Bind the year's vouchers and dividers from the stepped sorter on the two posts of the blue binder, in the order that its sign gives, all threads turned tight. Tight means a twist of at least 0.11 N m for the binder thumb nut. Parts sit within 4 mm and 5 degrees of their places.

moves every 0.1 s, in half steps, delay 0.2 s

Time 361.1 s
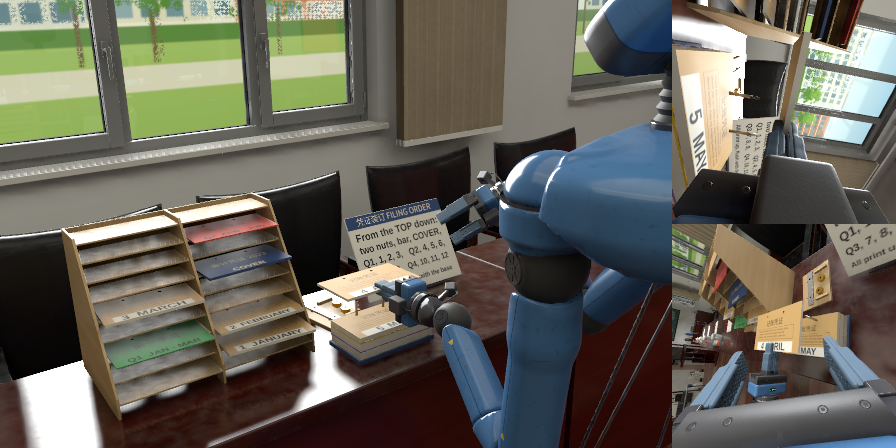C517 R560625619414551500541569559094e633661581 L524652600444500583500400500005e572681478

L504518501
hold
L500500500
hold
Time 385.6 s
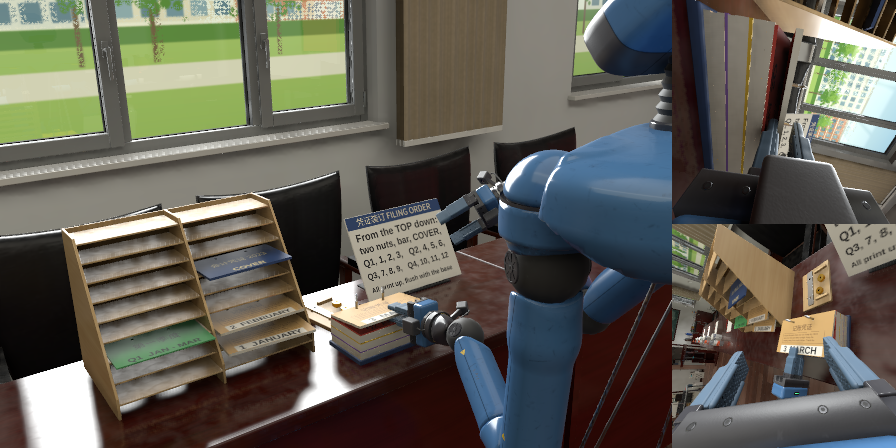C517 R560625619414551500541569559094e633661581 L529667600444512582493401511018e572681475

L494482454502502500500
L460476449
L429476451502502502500
L412478459
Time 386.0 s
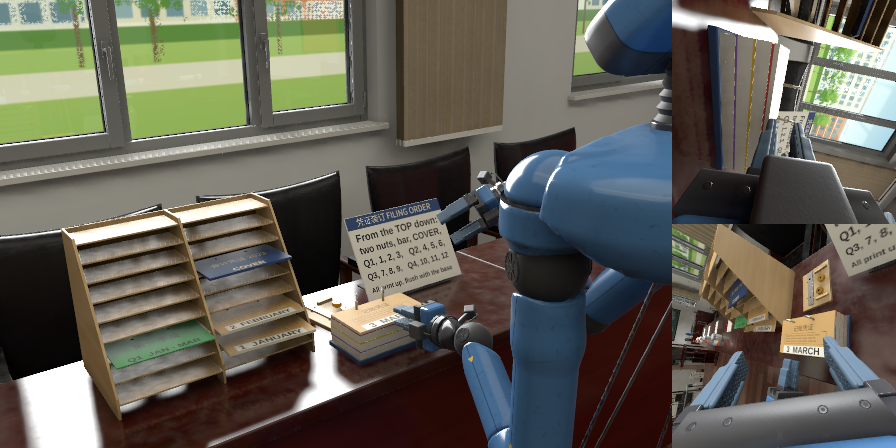C517 R560625619414551500541569559094e633661581 L527664589445512583494401510021e574681466

L403482463502498502500
L400486469
L397490472504496503500
L397492474
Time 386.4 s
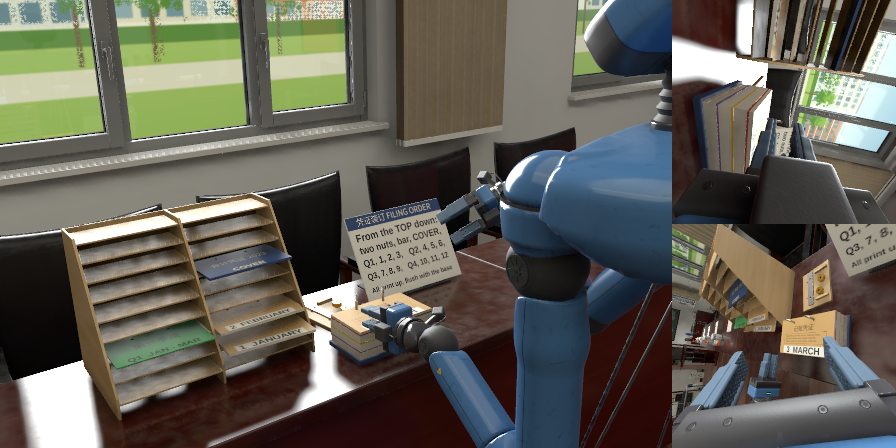C517 R560625619414551500541569559094e633661581 L506660581445510583495401509021e575681467

L397494476504498501500
L398496479504498503500
L398496479504498503500
L398496479504500503500
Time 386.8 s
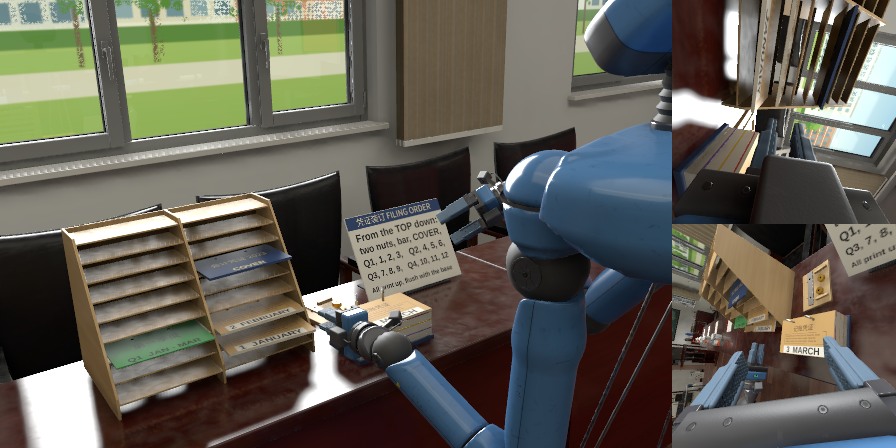C517 R560625619414551500541569559094e633661581 L480658576443506582497400505021e570681475

L396498478504500503500
L398498479504500503500
L404498480504500503500
L414498481504500501500
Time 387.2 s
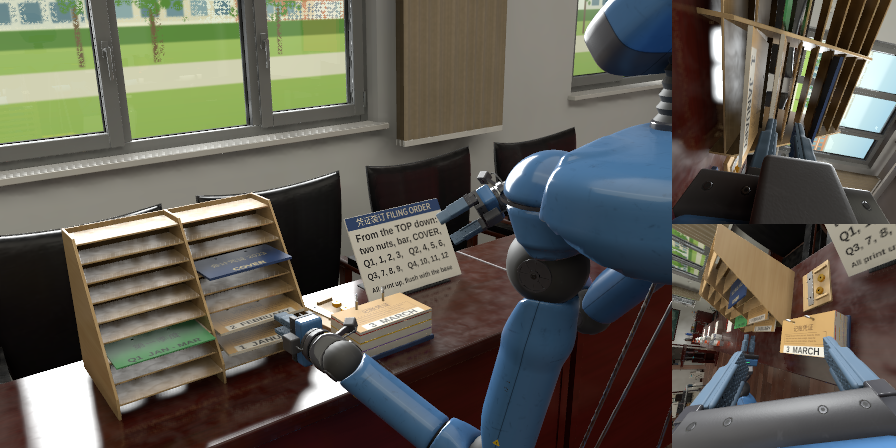C517 R560625619414551500541569559094e633661581 L457658571443502582499400502021e557679481

L435498487502500500500
L457498491502500502500
L479498494
hold
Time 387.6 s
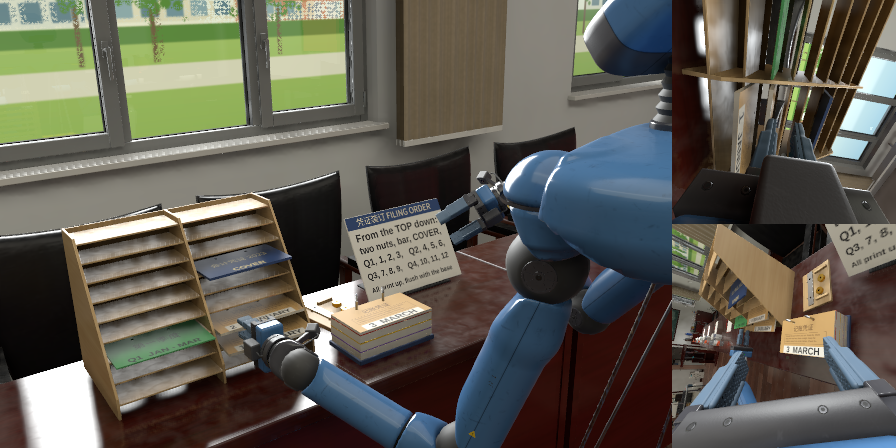C517 R560625619414551500541569559094e633661581 L444658568444500583500400500021e547676485

hold
hold
hold
L496512510
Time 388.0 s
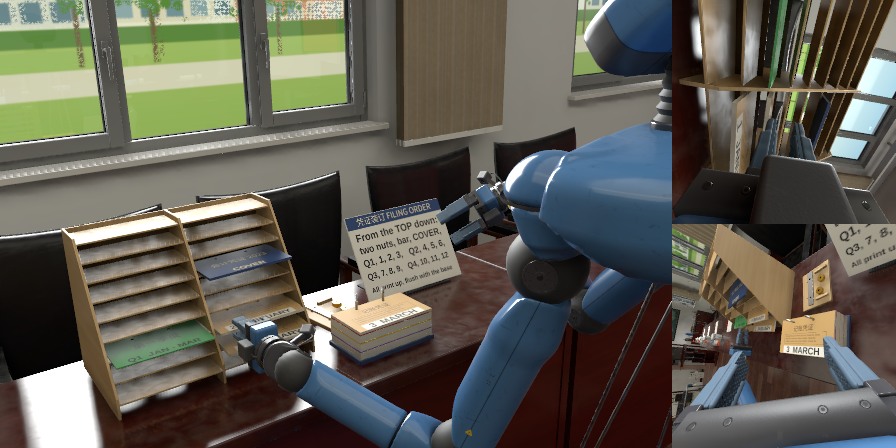C517 R560625619414551500541569559094e633661581 L444657568443500582500400500021e546676485

L491524519
L486524524
L483520528500500498500
L483512528
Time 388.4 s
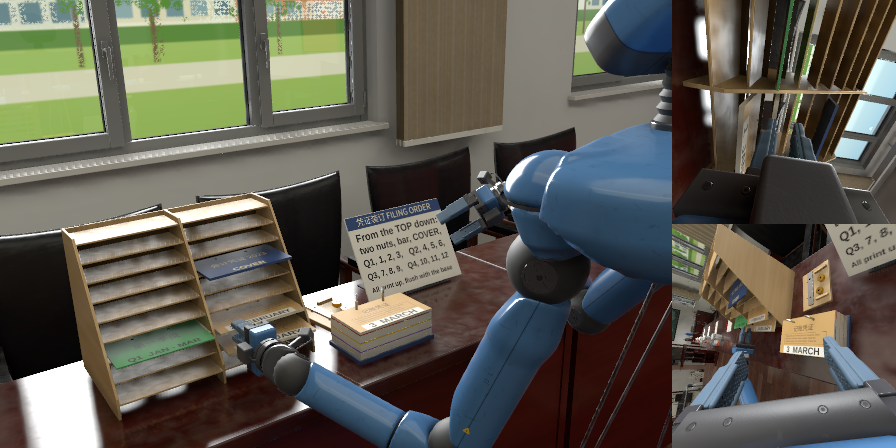C517 R560625619414551500541569559094e633661581 L442661572443500582500400500021e544675486

L481504527
L482500523
L486498520
L494500513
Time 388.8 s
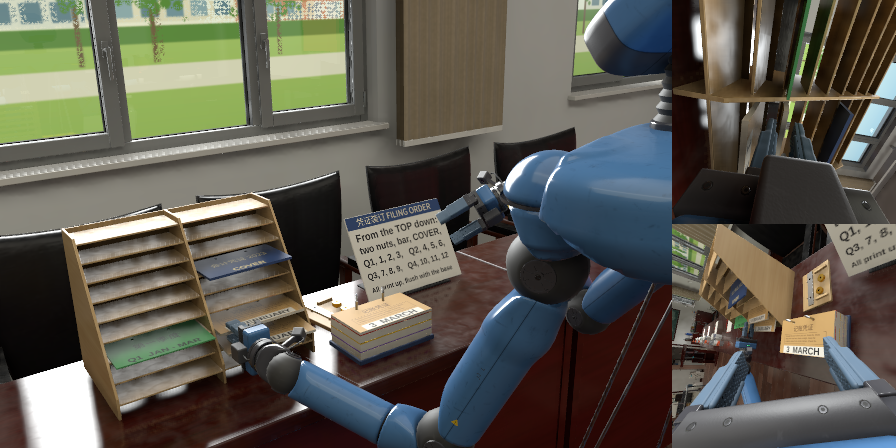C517 R560625619414551500541569559094e633661581 L438663578443500582499400500021e540672490

L497500504
hold
L500498498500500500480
hold
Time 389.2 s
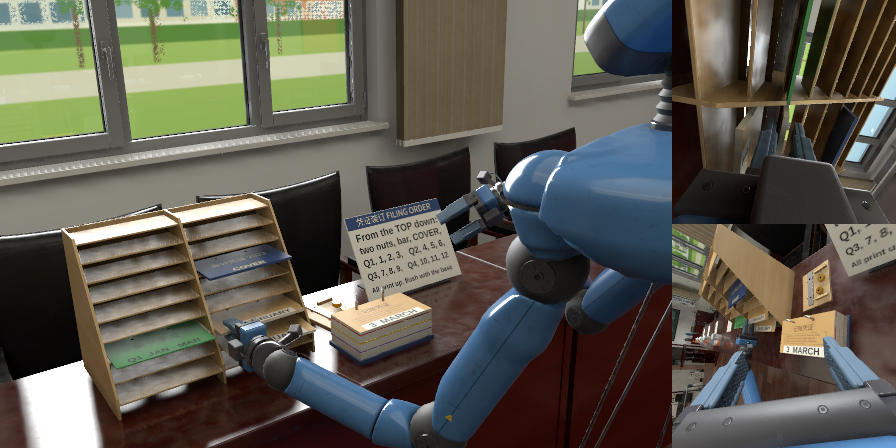C517 R560625619414551500541569559094e633661581 L437663579443500582499400500021e538672491

hold
hold
hold
hold
hold
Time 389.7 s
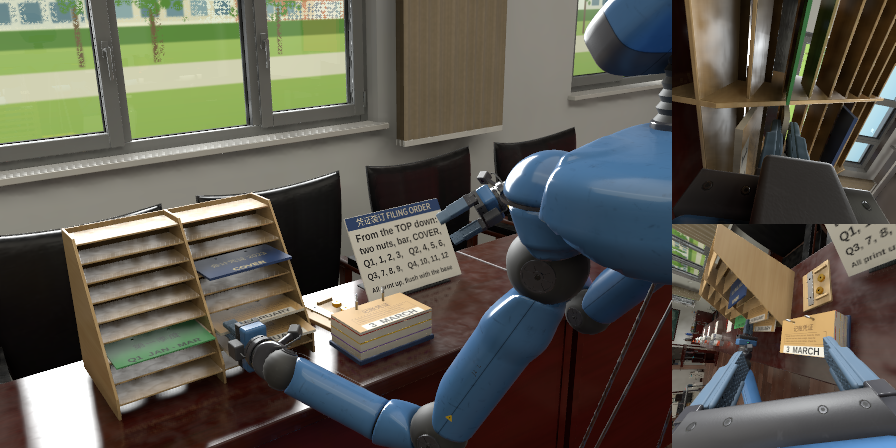C517 R560625619414551500541569559094e633661581 L437663579443500582499400500006e539672491

hold
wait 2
L508498489
L516496476
L527496462
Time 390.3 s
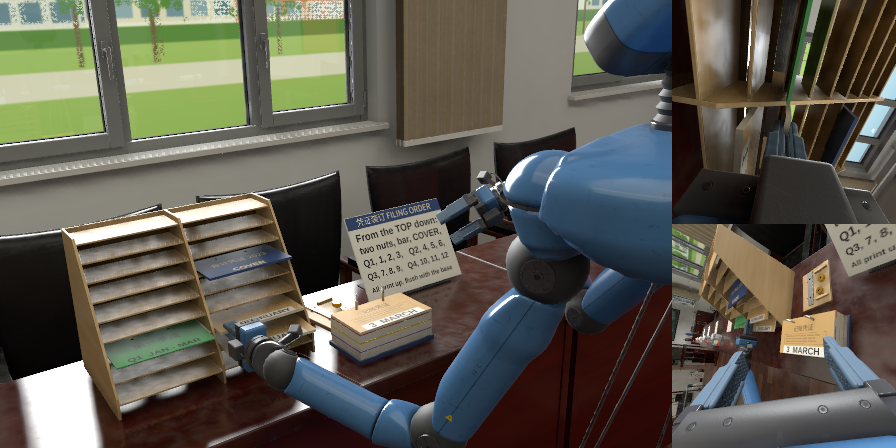C517 R560625619414551500541569559094e633661581 L437663578443501582499400500005e539672490

L535496449
L543498436
L548496431
L548498433
